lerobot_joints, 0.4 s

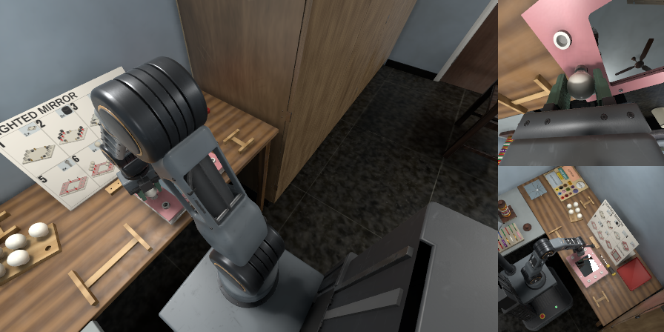R joints 2 20 120 1 40 13, 441 -11 859, -1 1 -100, -27 -96 0, 40. Torso joints 435. Base. Head -55 53. Camera -17 106 1454, 35 -50 -80, -82 -57 0
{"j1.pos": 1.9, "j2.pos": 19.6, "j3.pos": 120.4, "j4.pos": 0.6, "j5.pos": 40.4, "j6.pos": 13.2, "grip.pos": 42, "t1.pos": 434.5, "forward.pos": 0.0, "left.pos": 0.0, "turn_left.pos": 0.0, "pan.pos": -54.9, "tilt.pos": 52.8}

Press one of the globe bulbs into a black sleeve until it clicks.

{"j1.pos": 1.9, "j2.pos": 19.9, "j3.pos": 120.5, "j4.pos": 0.6, "j5.pos": 40.0, "j6.pos": 13.1, "grip.pos": 35, "t1.pos": 434.5, "forward.pos": 0.0, "left.pos": 0.0, "turn_left.pos": 0.0, "pan.pos": -54.8, "tilt.pos": 52.8}
